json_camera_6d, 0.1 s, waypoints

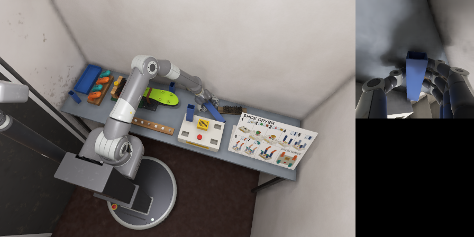R 223 -86 1524, 47 45 76, 77 -63 -10, 38, tips 0 -30 174, 30 32 177, 0 32 177, -30 31 177. Base. Camera 1368, -1 -44 -90
{"arm": {"position": [0.223, -0.086, 1.524], "rotation": [-0.436, -0.631, 0.642, 0.770, -0.630, -0.096], "gripper": 0.038, "thumb": [0.000, -0.030, 0.174], "index": [0.030, 0.032, 0.177], "middle": [0.000, 0.032, 0.177], "ring": [-0.030, 0.031, 0.177]}, "base": [0.000, 0.000, 0.000]}

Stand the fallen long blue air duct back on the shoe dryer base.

{"arm": {"position": [0.223, -0.098, 1.513], "rotation": [-0.442, -0.628, 0.640, 0.768, -0.634, -0.092], "gripper": 0.023, "thumb": [0.000, -0.003, 0.164], "index": [0.030, 0.014, 0.174], "middle": [0.000, 0.015, 0.174], "ring": [-0.030, 0.015, 0.174]}, "base": [0.000, 0.000, -0.001]}
